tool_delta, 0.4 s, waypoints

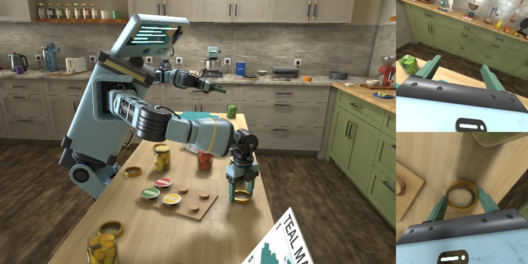R 161 538 881, 0 100 0, 86 0 51, 71. L 150 302 1688, 96 27 13, 13 1 -99, 94. Base. Camera 553, 0 32 95, 100 -1 0

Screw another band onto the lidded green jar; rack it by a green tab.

R503502459500500481487 L500500500 B500500500
